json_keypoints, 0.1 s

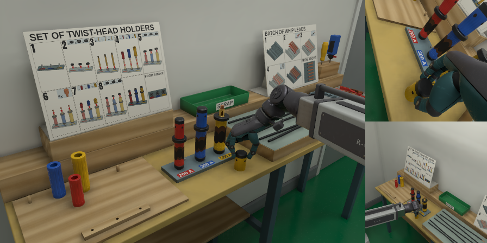R 606 -156 57, 0 0 -100, 85 52 0, 35, tips 15 20 122, 24 70 123, 6 71 123, -8 29 65, -17 31 57. Base. Camera 146 581 572, 64 -64 -43, -71 -71 1
{"arm": {"points": [606.0, -155.7, 176.8, 582.0, -170.5, 56.9, 629.2, -141.6, 56.7], "thumb": [14.7, 19.9, 122.1], "index": [24.3, 69.5, 123.0], "middle": [5.9, 71.1, 122.8], "ring": [-7.5, 29.2, 64.6], "little": [-17.2, 31.0, 56.9]}, "base": [0.0, 0.0, 0.000]}

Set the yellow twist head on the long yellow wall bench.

{"arm": {"points": [608.2, -154.5, 225.0, 576.8, -172.8, 105.1, 639.0, -136.8, 104.8], "thumb": [14.7, 11.9, 122.1], "index": [24.3, 81.5, 123.0], "middle": [5.9, 81.1, 122.8], "ring": [-8.5, 30.2, 69.6], "little": [-17.2, 31.1, 60.9]}, "base": [0.0, -0.1, 0.000]}
